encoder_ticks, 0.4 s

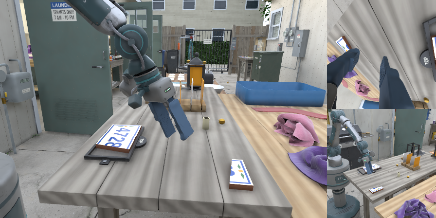R joints -12 17 114 4 26 -33, 577 126 85, 37 11 -92, -64 75 -17, 55. Torso joints 83. Base. Camera 586 -411 310, -5 96 -29, 100 5 0
1909,2243,3350,2092,2342,1670,55,83,0,0,2048

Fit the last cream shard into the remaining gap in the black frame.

1998,2436,3033,2160,2595,1321,55,83,0,0,2048
